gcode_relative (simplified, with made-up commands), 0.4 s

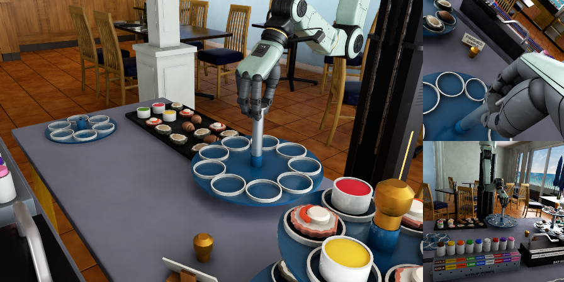R 546 272 210, 0 0 -100, 87 50 0, 18, tips 20 36 148, 31 74 150, 7 73 151, -14 51 67. Base. Camera 903 1034 517, -27 -86 -43, -96 29 1

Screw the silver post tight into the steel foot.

G91 G1 X-2.6 Y22.4 Z15.0 A-0.2 B0.3 C1.3 S3.0
